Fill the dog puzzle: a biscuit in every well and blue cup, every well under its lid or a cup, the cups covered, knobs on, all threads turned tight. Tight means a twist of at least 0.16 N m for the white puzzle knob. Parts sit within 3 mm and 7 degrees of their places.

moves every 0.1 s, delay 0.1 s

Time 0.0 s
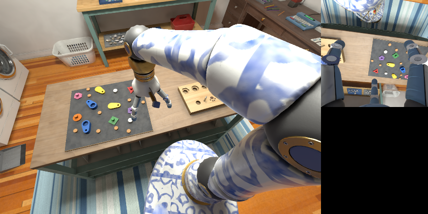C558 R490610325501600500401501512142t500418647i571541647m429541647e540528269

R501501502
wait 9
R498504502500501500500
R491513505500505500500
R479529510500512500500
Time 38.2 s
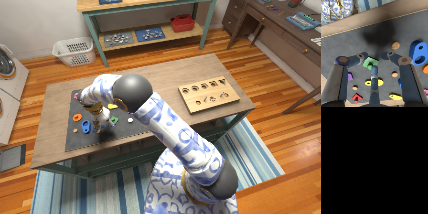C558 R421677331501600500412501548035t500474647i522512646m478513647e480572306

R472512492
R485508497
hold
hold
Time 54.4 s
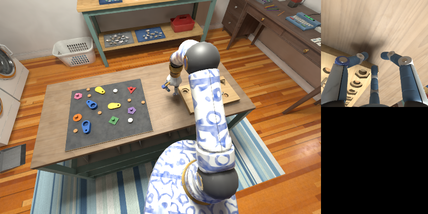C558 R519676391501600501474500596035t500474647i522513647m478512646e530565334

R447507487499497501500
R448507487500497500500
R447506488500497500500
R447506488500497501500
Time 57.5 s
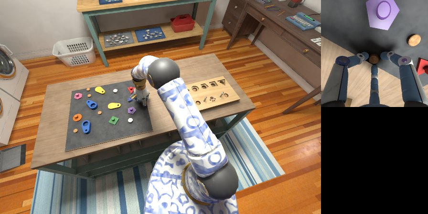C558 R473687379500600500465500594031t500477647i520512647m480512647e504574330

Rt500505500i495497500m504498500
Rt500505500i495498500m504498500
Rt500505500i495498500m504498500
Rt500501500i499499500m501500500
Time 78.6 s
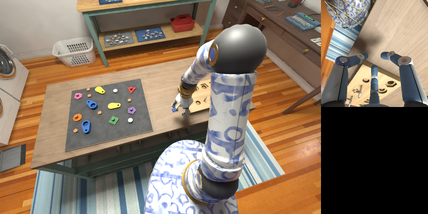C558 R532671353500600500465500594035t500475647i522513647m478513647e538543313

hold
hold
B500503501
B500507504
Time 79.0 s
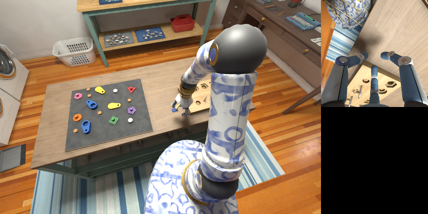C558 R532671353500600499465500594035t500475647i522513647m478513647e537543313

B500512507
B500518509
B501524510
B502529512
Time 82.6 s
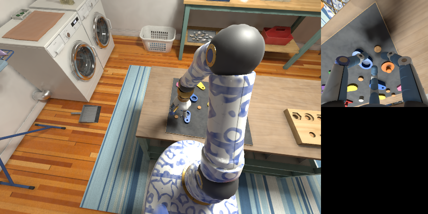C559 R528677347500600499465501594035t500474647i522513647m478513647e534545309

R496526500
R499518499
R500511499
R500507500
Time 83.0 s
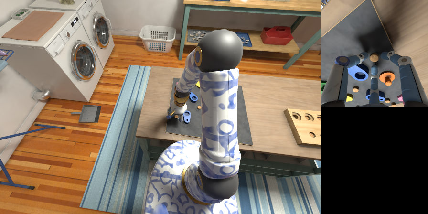C559 R526686347500600500465500594035t500474647i522513647m478513647e532550314

R500504500
hold
hold
hold
hold
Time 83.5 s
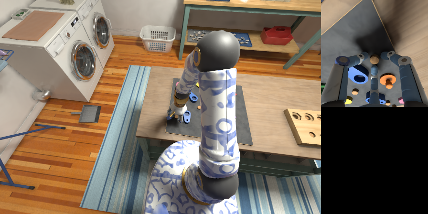C559 R526688347500600500465500594035t500475647i522513647m478513647e532551315

R500501499
R500501498
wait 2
Rt500503500i498499500m502499500
Rt500506500i495497500m505498500
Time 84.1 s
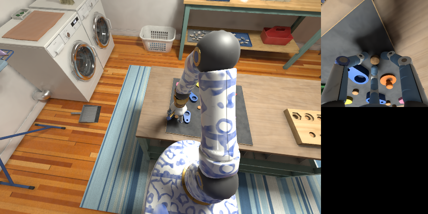C559 R526687347500600500465500594034t500475647i522513647m478512647e532551315

Rt500506500
Rt500506500i495497500m505497500
Rt500506500i495497500m504497500
Rt500506500i495497500m504497500
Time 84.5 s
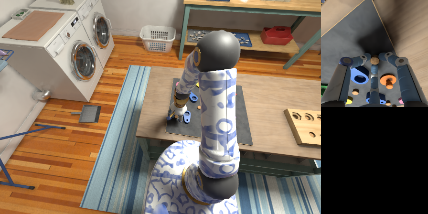C559 R526687347500600500465500594022t500482647i517510647m483510647e532551315

Rt500503498i497498498m503498498
Rt500506497i493496496m507496496
Rt500507496i490494494m509495495
hold
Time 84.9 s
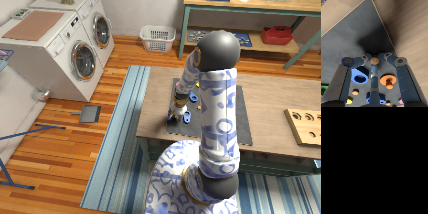C559 R526687347500600500465500594019t500483647i516509647m484509646e532551315

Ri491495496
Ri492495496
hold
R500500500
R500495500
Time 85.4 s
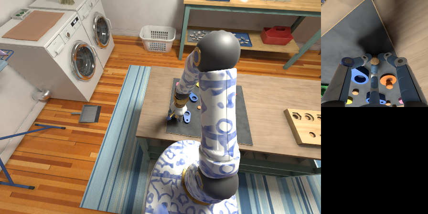C559 R526687347500600500465500594019t500484647i515509647m484509646e532551315

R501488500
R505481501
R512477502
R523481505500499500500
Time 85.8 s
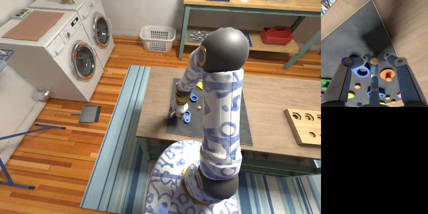C559 R528681347500600500465500594019t500484647i515509647m484509646e533547311

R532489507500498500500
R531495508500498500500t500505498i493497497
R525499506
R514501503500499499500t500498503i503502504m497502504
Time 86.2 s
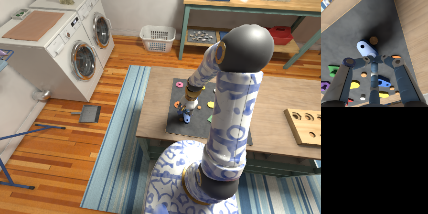C559 R541676350499600500463500593002t500490644i507504643m492505643e542544308

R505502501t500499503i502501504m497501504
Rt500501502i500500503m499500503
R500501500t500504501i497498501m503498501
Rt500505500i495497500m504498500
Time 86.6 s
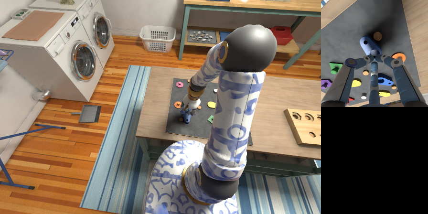C559 R542676350500600500462500592005t500491647i509505647m490506647e542544308

Rt500505500i495497500m505497500
Rm505497499
R498501500500499500500t500495499i504502499m498501499
R495502499500497500500t500489498i509505498m492505499
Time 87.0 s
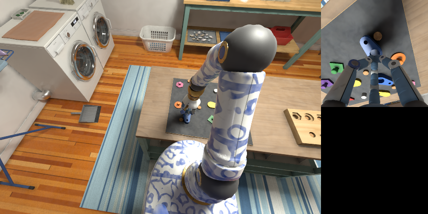C559 R542676350500600500462500592000t500493648i507504648m492504648e542544308

R491503497500494500500t500485499i513507499m487507500
R487504496500492500500t500487500i512507500m488507500
R484505496500491500500t500492500i508505500
R482506496500490500500
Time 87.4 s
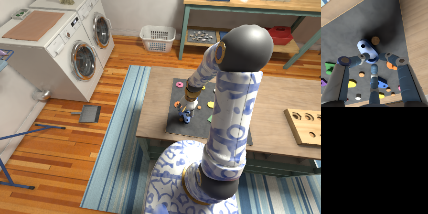C559 R538677349500600500453500588029t500477647i519511647m481511647e541544308

R483507496500490500500
R485508497500491500500
R489508497500493500500
R493509498500495500500
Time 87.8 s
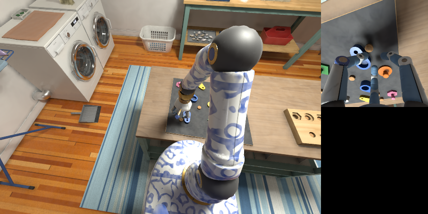C559 R531680348500600500441500581034t500475646i522513646m478512646e538546310

R496510499500497500500
R498510500
R500510500
R500509500
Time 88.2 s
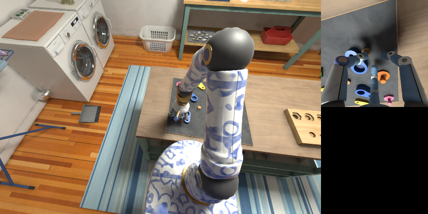C559 R529684347500600500438500579034t500475646i522513646m478512646e536549313

R499506500
R497503499
R495503499
R493503499t500499501
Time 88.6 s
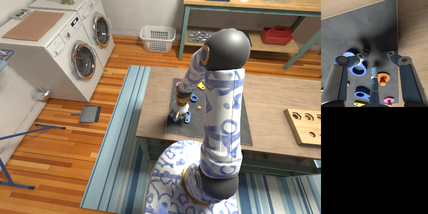C559 R528685347501600500438500579034t500475646i522513646m478512646e535549314

R492503499
R491503499
R491503498
R492503498500500501500
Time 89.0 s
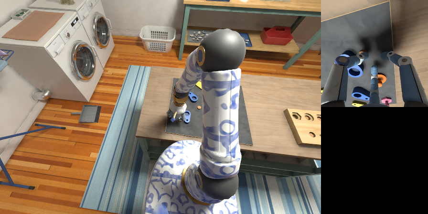C559 R525685347501600500438501579034t500475646i522513646m478512646e532549313

R494501499t500498501
R497498500
R501494498
R506492493
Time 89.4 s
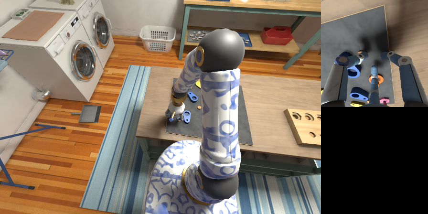C559 R523684346500600500438500578035t500474647i522513646m478512646e532549313

R508493491t500501499
R508496491
R507498492
R505500494
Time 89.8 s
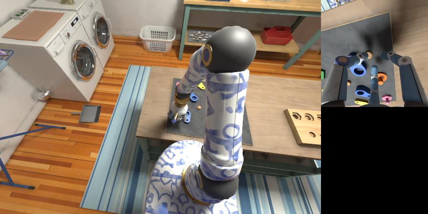C559 R526681343500600500438500579034t500475646i522513646m478512646e535546309

R503501497
hold
hold
R504504500500497500500
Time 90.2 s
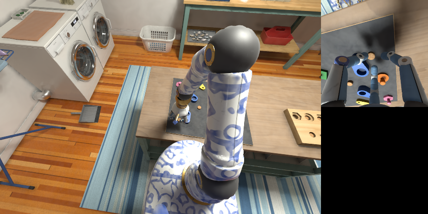C559 R527681342500600500438500579034t500475646i522513646m478512646e535545309

R507508501500494500500
R507509502500494500500
R504509501
R502511500500499499500
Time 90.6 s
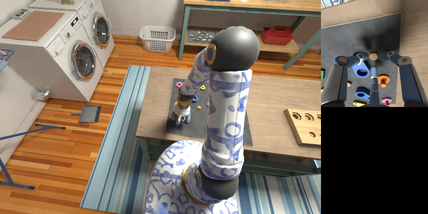C559 R530683342500600500433500574034t500475646i522513646m478512646e537546311

R501513500
R500511500
R500508500
hold
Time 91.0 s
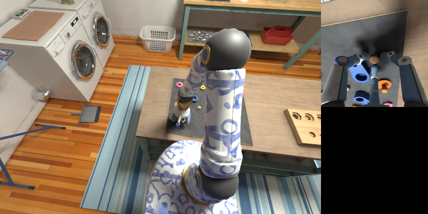C559 R530688342501600500432501574034t500475646i522513646m478512646e536549314

hold
R500502500t500500501
R500501500m499501501
hold
R500501500t500499500
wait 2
Rt500505500i496498500m505497500
hold
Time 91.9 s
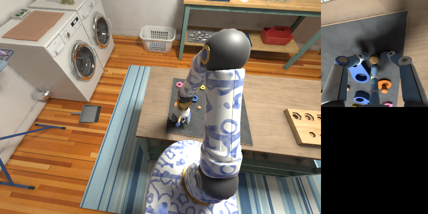C559 R530688342501600500432501574035t500474647i522513646m478513647e536550314

Rt500505500i496497500m505497500
Rt500505500i496497500m506497499
Rt500505500i496497500m505497500
Rt500505500i496498500m505497500
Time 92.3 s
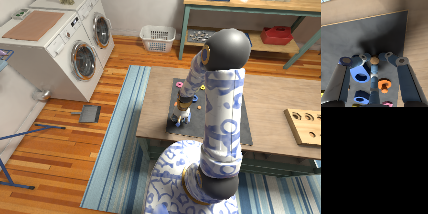C559 R530688342501600500432501574022t500481647i517510647m484509647e536549314

Rt500503498i497498498m503498498
Rt500505497i493496496m507496496
Rt500506496i491495495m509495494
Rt500506497i492496496m508495495
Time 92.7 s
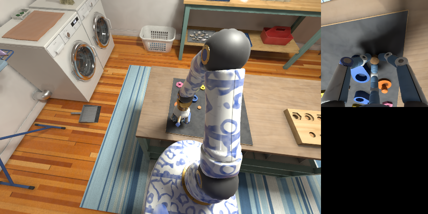C559 R530688342501600500432501574020t500483646i516509646m485509647e536549314

Rm508496496
hold
hold
R500491500
R503480502
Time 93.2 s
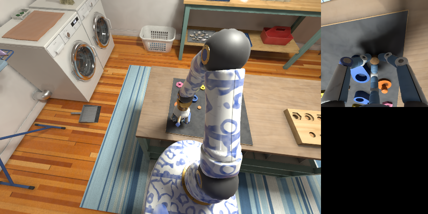C559 R530687342501600500432501574019t500483646i516509646m485508646e536548313

R514476509500504500500
R524477517500508501500
R527486520500510501500
R525496517500509500500
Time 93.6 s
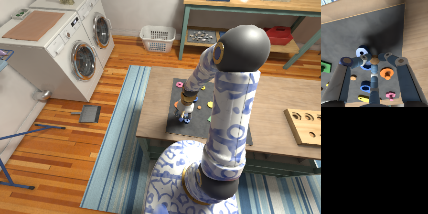C559 R537677347500600500439500579019t500483646i516509646m485508646e543544308

R515501510
R505501504
R500501501500501499500
R500501500
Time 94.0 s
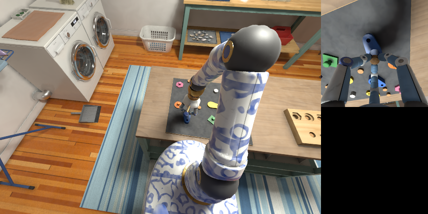C559 R542676351500600500443500582019t500483646i516509646m485508646e544545309

R500501500500500500500
hold
hold
R500504499
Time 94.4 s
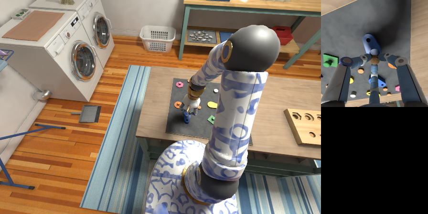C559 R542676351500600500444500583019t500483646i516509646m485508646e544545309

R501508498
R501511499
R501513500
R500511500
